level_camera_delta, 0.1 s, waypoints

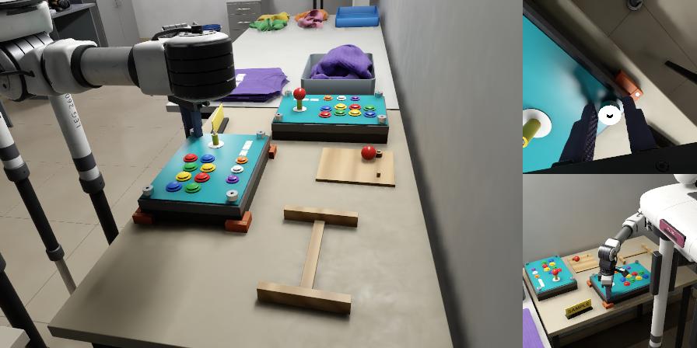R -200 412 899, 1 100 -1, -70 1 71, 28. Base. Camera 480, -4 52 85, 100 7 0

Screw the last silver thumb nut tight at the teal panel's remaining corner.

R500500500499420501500 B500500500
